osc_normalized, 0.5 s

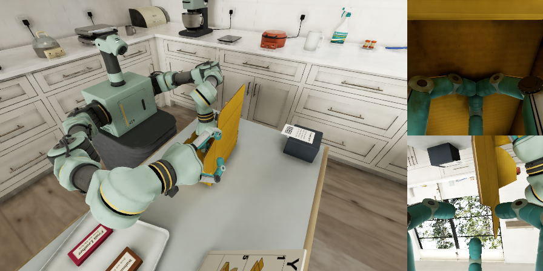R 654 -188 235, 16 96 -23, -73 28 62, 54, tips 0 -35 136, 30 18 136, -30 18 137. L 547 -13 13, 19 -5 -98, 81 57 13, 0, tips 0 8 130, 6 -3 130, -7 -3 131. Base. Camera 812 -484 555, -41 64 -64, 84 54 -1

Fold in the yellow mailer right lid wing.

[-0.001, 0.007, 0.000, 0.006, -0.011, 0.001, 0.23, 0.000, 0.000, 0.000, 0.000, 0.000, 0.000, 0.000, 0.000, 0.000, 0.000, 0.000, 0.000, 0.000, 0.000, 0.000, 0.99, 0.000, 0.000, 0.000, 0.000, 0.000, 0.000, 0.000, 0.000, 0.000, 0.000, 0.000, 0.000]
